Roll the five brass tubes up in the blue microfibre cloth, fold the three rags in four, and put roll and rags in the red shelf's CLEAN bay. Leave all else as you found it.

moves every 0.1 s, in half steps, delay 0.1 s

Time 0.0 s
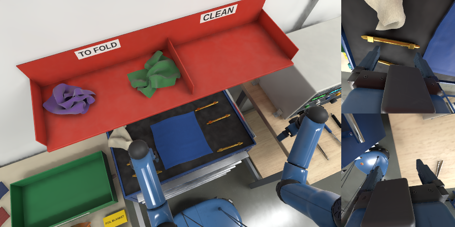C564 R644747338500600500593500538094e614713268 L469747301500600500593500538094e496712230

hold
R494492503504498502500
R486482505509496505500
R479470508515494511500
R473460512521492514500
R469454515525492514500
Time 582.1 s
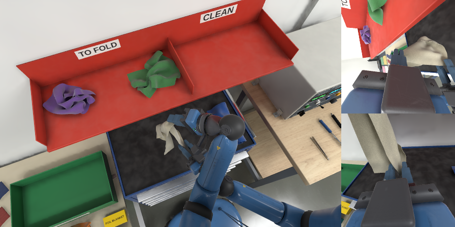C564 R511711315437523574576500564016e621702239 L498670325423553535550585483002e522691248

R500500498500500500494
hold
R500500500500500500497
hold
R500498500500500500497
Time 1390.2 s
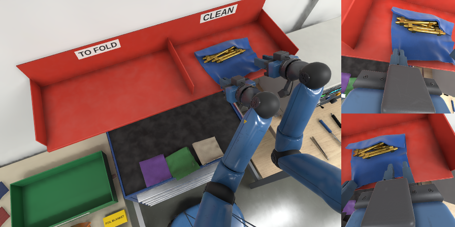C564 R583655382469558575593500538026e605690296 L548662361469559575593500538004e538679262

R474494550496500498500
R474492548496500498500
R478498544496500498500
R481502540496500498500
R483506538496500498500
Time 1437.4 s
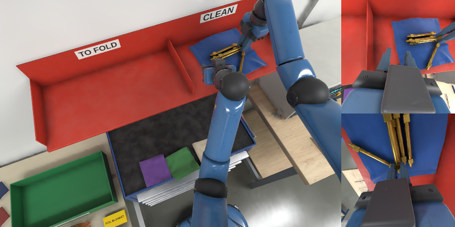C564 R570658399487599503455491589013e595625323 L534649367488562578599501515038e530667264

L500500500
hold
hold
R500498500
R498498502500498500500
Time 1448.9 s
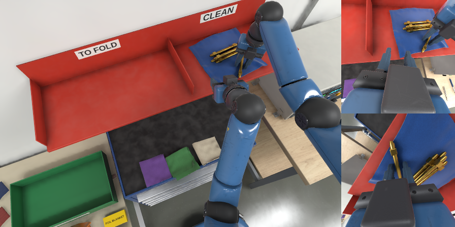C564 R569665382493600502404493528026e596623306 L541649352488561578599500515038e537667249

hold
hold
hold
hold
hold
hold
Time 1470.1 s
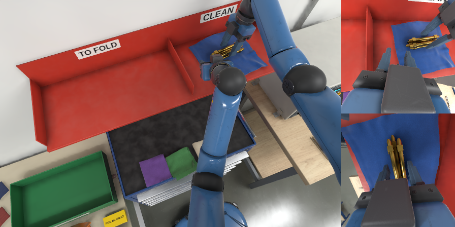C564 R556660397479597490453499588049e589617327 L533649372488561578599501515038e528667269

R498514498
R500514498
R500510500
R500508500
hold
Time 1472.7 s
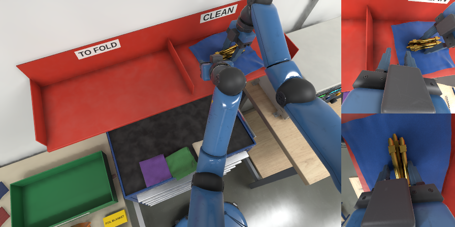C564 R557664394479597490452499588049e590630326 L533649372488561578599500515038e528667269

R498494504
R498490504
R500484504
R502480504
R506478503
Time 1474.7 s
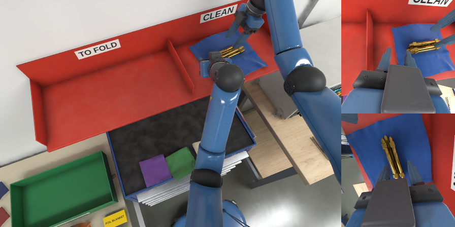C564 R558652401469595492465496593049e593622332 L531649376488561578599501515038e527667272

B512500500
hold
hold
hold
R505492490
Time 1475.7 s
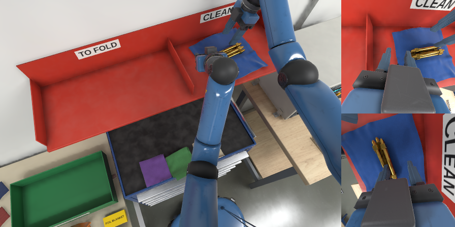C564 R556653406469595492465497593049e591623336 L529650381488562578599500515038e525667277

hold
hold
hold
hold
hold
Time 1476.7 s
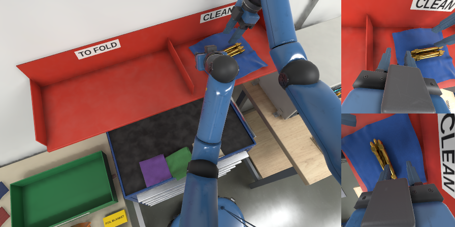C564 R557653407467594494472497596038e592623336 L529649382487562577599501516038e525666278

R504496518497530506500 L498496518498496498500
R504496518497530506500 L498496518
R504494520499530506500 L498496518498498500500
R504494518499530506500 L497496516496496498500
R503494516499530508500 L499496516496496498500
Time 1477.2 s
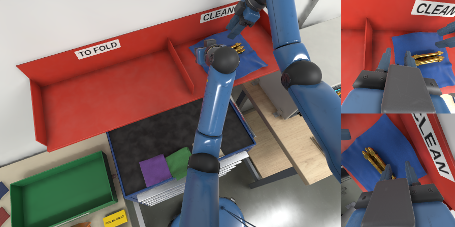C564 R558651412460592502501498600038e594624337 L528648387485564575598500519038e525662281

R503494516499530508500 L499496516498496500500
R506496518499530506500 L497498516498496500500
R506500518501530506500 L498500518
R506502518503530506500 L496504520498498498500
R508504517503530506500 L496504520496496498500
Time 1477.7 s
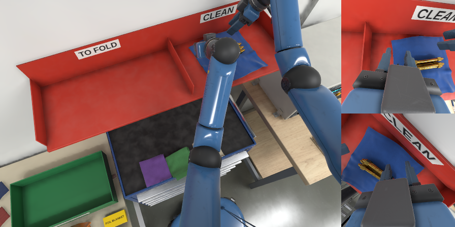C564 R559651417457589514530500595038e596628336 L528648392483566573598500522038e526656284

R508504517505530506500 L496504518
R507506515505530506500 L498504518498498500500
R507504515505530506500 L498506520498496500500
R507504515505530506500 L498504520498496498500
R509504515505530506500 L498506520498498498500
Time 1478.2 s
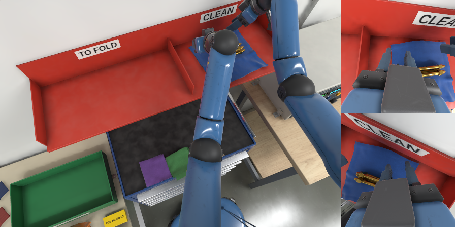C564 R561652422458586530556499583038e597637334 L527650398481568570597500526038e526650288

R509504515505530506500 L496504520498498500500
R508506517505530506500 L496506520496496500500
R508506517505530506500 L496506520
R507512515505530506500 L496512520498498498500
R508516517504530504500 L496520520
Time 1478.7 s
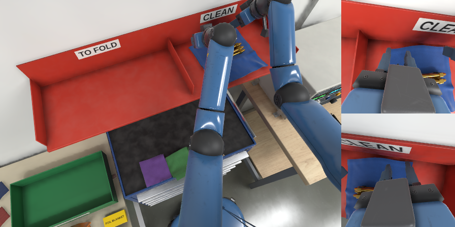C564 R564654427464582545578500563038e596644332 L526652404480571568596500528038e525642291

R506522518504530504500 L494526523
R504522518506528503500 L494530523498500500500
R503522514504524502500 L496524520
R503516510502518502500 L497518514
R503508506502510502500 L499510506
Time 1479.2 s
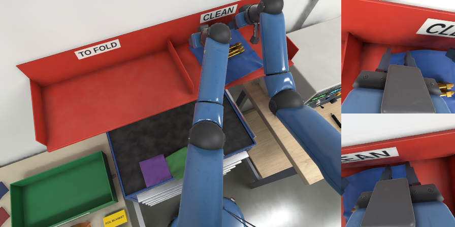C564 R565660431475579556591500541038e594650329 L524659410480572567596500529038e525634293

hold
hold
hold
R500500498 L502500500
R498504498500500498500 L502504500
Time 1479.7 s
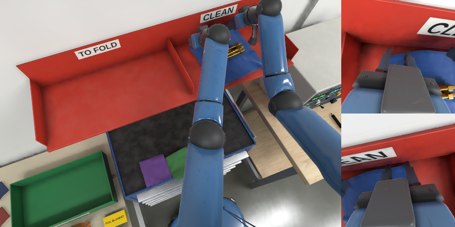C564 R565660432476579557592501538038e594651329 L524660411480572567596500529038e524632294

R498506498 L502506500498502498500
R500506498 L504506500
R500506498 L502504500
R500506498 L502508500
R500504498
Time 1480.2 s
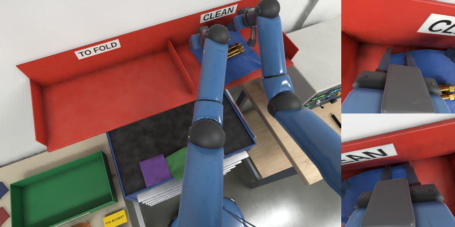C564 R565662432477579557592500538038e593652328 L525662411481572566596500528038e524632294

R500504500 L500504498
R500502500
hold
L500498500
hold
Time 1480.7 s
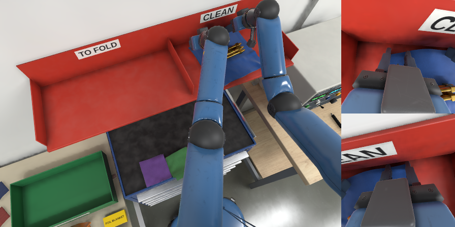C564 R565663432477579557592500538038e593652328 L525663411481572566596500528038e524632294

hold
R500502500 L500502500
R500506500 L500504500
R500510498 L500504498
R500510498 L500504498
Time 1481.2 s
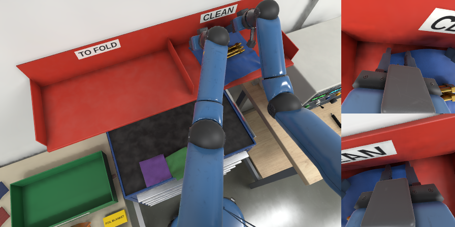C564 R565664432477579557592500538038e593652328 L525663411481572566596500528038e524632294

R500510500
hold
hold
R500510500498500498497 L502504504500500500497
R496512498 L504504504
R494512499 L506504503
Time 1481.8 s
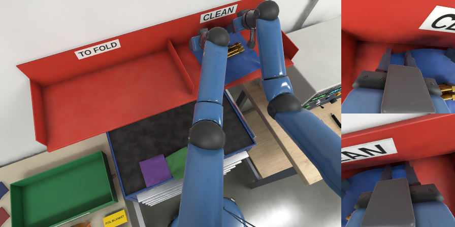C564 R565664431477578558592499538037e593653328 L525664411481572567596500528038e524632294

R492514499498498500497 L509506505
R492514499 L509506505500500500497
R492514499498500500497 L509506505500500500497
R492514499 L509506505498500500497
R492514499496500498497 L509508505498500500497
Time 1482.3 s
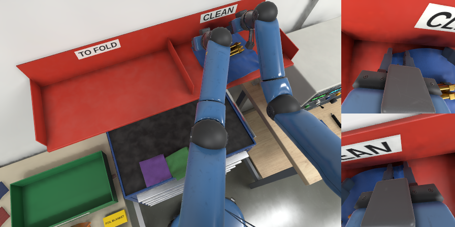C564 R563664430476578558592499538029e593653327 L527664411481572567596500528030e525630294

R492514501 L507508505500500498497
R496514500498500500497 L502508504498500498497
L500508502498500500497
R498514502498500500497 L498508502498500500497
L498508502498500500497
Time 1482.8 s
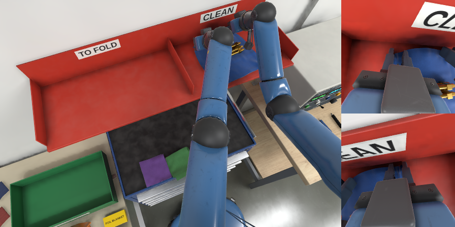C564 R562664430476578558592499538020e592654327 L528664411481572567596500528023e526628294

R500514504498500498497 L498508502498500500497
L498508502500500500497
R498514504496500500497 L498508504500500500497
L498508504498500500497
R500514504498500500497 L500508504498500500497
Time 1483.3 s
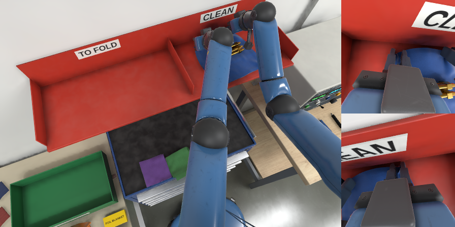C564 R562664430476579557592500538015e592653327 L528664411481572567596499528016e526629294

L500508504498500500497
R500514502498500498497 L498508502498500500497
L498508502498500500497
R500516504498500500497 L498508502498500500497
hold
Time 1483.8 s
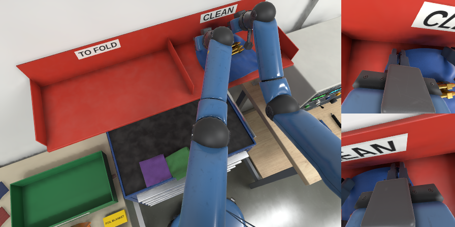C564 R562664430477578558592499539008e592653327 L528664411481572567596500528009e526628294

R500514504498500500497 L498508504500500500497
hold
L496508502498500500500
hold
hold
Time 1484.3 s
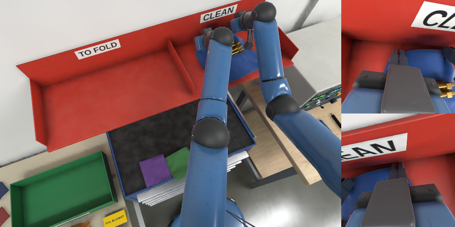C564 R562664430476578558592500539005e592654327 L529664411481572567596499528006e526629294

R502510500496500498500 L498502502498500500504
R504504498 L500496500
R505496493496502498500 L500488496
R509486489 L501482492498500500500
R509478487 L505476488
R509474485 L505474484498498500500
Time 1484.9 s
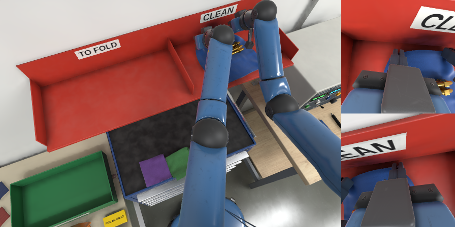C564 R562663429477580556592500538005e592654327 L529662411481573566596500528005e526630294

R507474483 L504476482
R507478485 L505478484498500500500
R507480485 L505480486496500500500
R507482485498500498500 L505480486498498500500
R509482485 L507482483498498500500
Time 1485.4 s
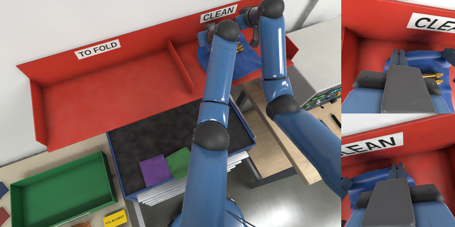C564 R564656424477580556592500538005e592654327 L530655407481574565596500528005e527633293

R509480483498500498500 L506482481498498500500
R508482479 L508482479496496500500
R508484477 L508486477496496498500
R510488477498500500500 L508486477496496498500
R510488479 L506490477494496499500
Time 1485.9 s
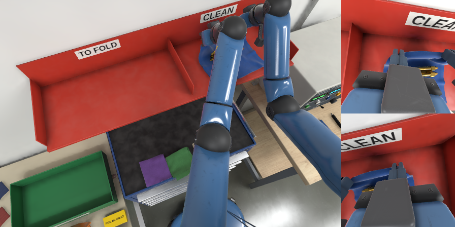C564 R566651419478581555592500538005e593654327 L533650402480576562595500531005e529635292

R509490483498500498500 L507490483494496499500
R505494488 L505492488
hold
hold
L500500498
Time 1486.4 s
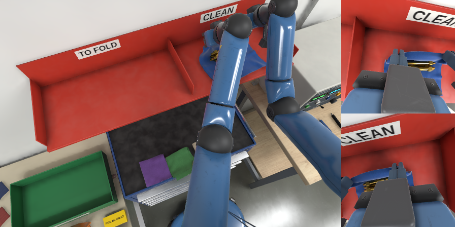C564 R568649415478582553592500538005e593655326 L534648398479578559594500533005e530635292

hold
R502498498
R504498496 L502498496498500500500
R503498492 L503498490498498500500
R505496488 L505498486498498500500
R507494483 L505498484496498498500
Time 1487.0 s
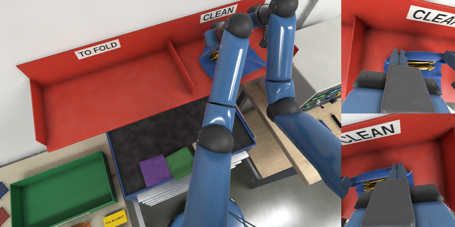C564 R568649415478582553592500538005e594656326 L535648397479578558594500534005e531636292

R507494483 L505496484496498498500
R507494483 L506498481496498500500
R507496483 L506498481496498500500
R507498483 L505500484496498498500
R507500485498500498500 L505502484496498498500
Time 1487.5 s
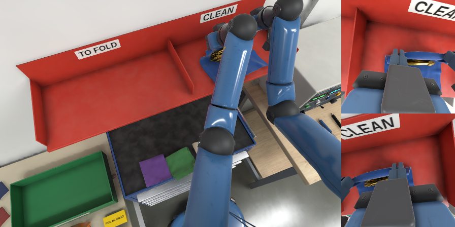C564 R570648410478582553592500538005e594658325 L536648392479580556594500535005e532637291

R507502483 L507504483494498499500
R507504483 L507504483494496499500
R507506485498500500500 L505504484496496498500
R507504487 L505504486496496498500
R505502490 L503502490
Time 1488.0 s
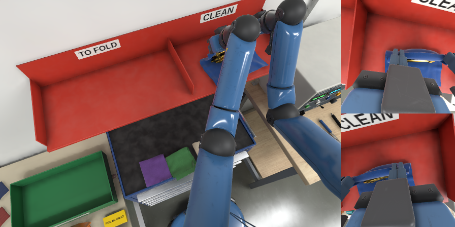C564 R572649406478582552592500538005e595660324 L538649388479583551593500537005e533639290

L501502494
hold
R500500500
hold
hold
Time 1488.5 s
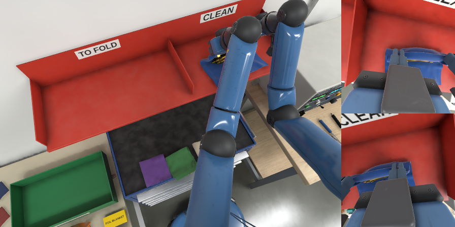C564 R572649405478583552592500538005e595661323 L538650387479584550592500538005e533639290

hold
hold
hold
hold
hold
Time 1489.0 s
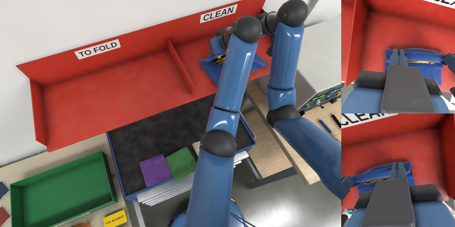C564 R572649405478583552592500538005e595661323 L538650387479584550592500538005e533639290

hold
hold
hold
hold
hold
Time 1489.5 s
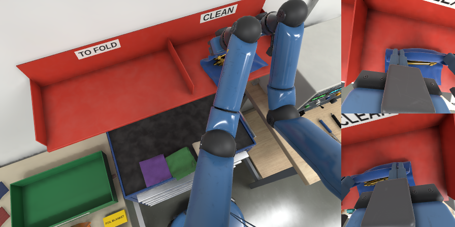C564 R572649405478583552592500538005e595661323 L538650387479584550592500538005e533639290

hold
hold
hold
hold
hold
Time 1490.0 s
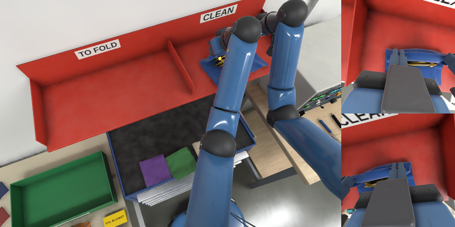C564 R572649405478583552592500538005e595661323 L538650387479584550592500538005e533639290

hold
hold
hold
hold
R499498506 L497498506
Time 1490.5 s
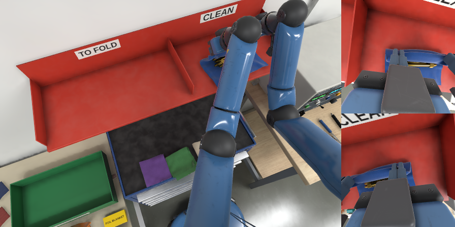C564 R572649405478583552592500538005e595661323 L538650387479584550592500538005e533639290

R493498515 L493496515504502502500
R490496523 L490494523506504503500
R487498529502500500500 L487496529508504503500
R487500533504500500500 L485498533508506503500
R487502533504502500500 L485500533510506503500
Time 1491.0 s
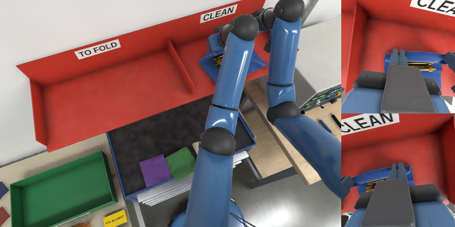C564 R570649410478583552592500539005e594658325 L537649392479582554593500536005e532637291

R487504533504502502500 L485502533510506503500
R487508531506500501500 L487508533510508503500
R487514529 L489512531508506503500
R489516529504500502500 L488516527506504503500
R490518527 L488518525506504501504
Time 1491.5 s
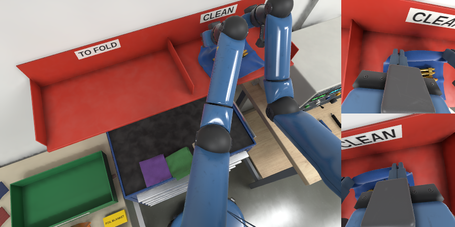C564 R566651419478581555592500538005e593655326 L533651401480576562595500530005e529635292

R492520523 L488520523506502501500
R494520519502500500500 L490520519
R493520517 L493520515502500502500
R495520512 L495520512502502502500
R497520510 L495520512
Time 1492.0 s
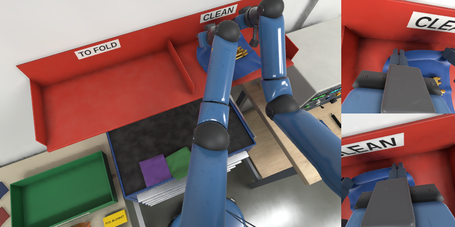C564 R564657425477579556592500538005e592654327 L530657407480573565596500529005e527633293

R497520510 L495518510502500500500
R497518508 L495516509
R497512506 L497514506
R498508504 L498508504
L498504500
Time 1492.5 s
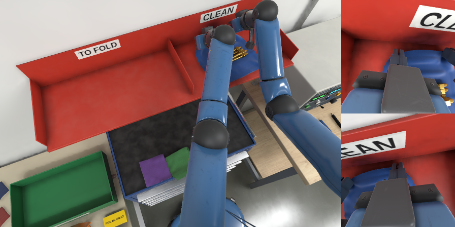C564 R562662428477579556592500538005e592654327 L529662410480572566596500528005e527631294

hold
hold
R500500500500500500529 L500500498500500500529
R500500500
hold
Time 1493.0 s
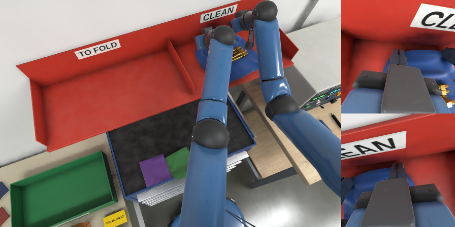C564 R562663428477579556592500538005e592654327 L529662410480572566596500528005e527631294

hold
hold
hold
hold
hold
hold
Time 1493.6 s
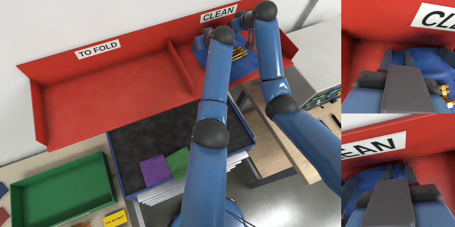C564 R562663429477579556592500538034e592654327 L529663410480572566596500528034e526631294

hold
R502490498502500500504 L500490498500500500504
R506482495 L499482494
R509472493 L499472488502500500500
R513464489502500502500 L500466482502498502500
R518458476502500504500 L505458469502496502500
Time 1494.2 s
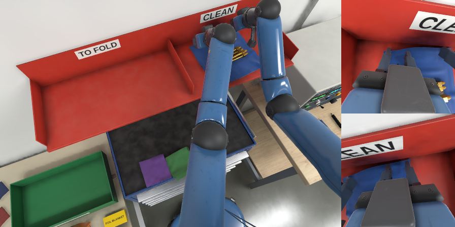C564 R564658428477579557592499538038e592653327 L529658409480572567596500528038e526633293

R525456466504500504500 L512456455502496500500
R530462455506500501500 L519462444504494502500
R533472445508500503500 L524472436504494502500
R536482435510500505500 L528482429504492502500
R538492428510500503500 L531492425504492504500
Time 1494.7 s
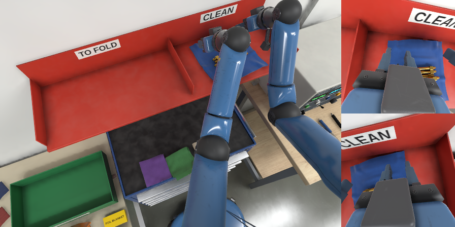C564 R572649416474574562592500538038e596660324 L533648395477570568594500533038e530646288

R538498426510500503500 L533498425504492504500
R536502429510500505500 L534502427504492502500
R532510435513498507500 L532510433508492503500
R529520439513496507500 L531520441510490505500
R525526444512496505500 L531526445510490505500
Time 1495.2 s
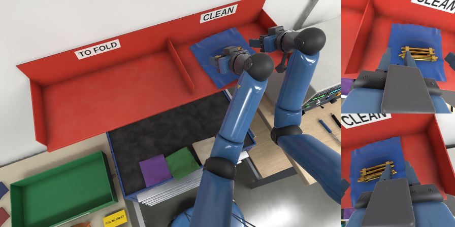C564 R582649397470565570592500539038e603676313 L542649375470564570592500540038e537661278

R521528448512496505500 L530528449511490507500
R516530458509496505500 L523530462509492505500
R511530471504498502500 L516530473
R507526483502500500500 L509524483502498502500
R503520490 L505520490
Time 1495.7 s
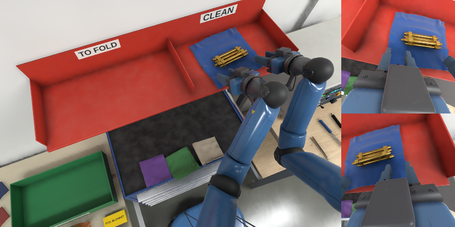C564 R587657385466558575591500541038e608689297 L549657364463558573589500546038e542673267

R502510496 L502512496500498500500
hold
hold
hold
R500502500 L500500500
R498504502502500502500 L500504500
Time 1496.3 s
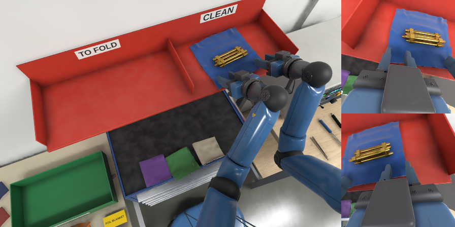C564 R587659384466558575591500541038e608690294 L549659363462557572589500547038e542674265

R498506502 L500506502
R500508502500500500500 L500508502
R500508502 L500508502500502500500
R500508502 L500510500
R498508502 L500508500
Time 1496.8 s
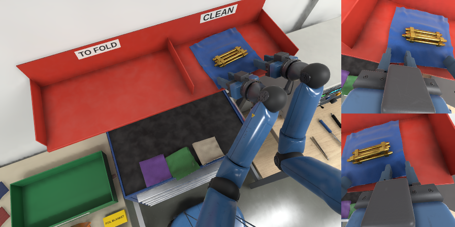C564 R587661385466557575591500541038e609691293 L549661364462557573589500546038e542675264

R500506500 L500504500
L500502500
hold
R500500500
hold
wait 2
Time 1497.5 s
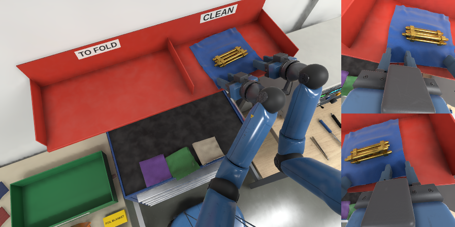C564 R587663385466557575591500541038e609692292 L549662364462557573589500546038e541676264

hold
R498500500
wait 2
R500500500
hold
R500502500
R500504500 L500502498
R500508500 L500504498
R500510500 L500506500
R500510500
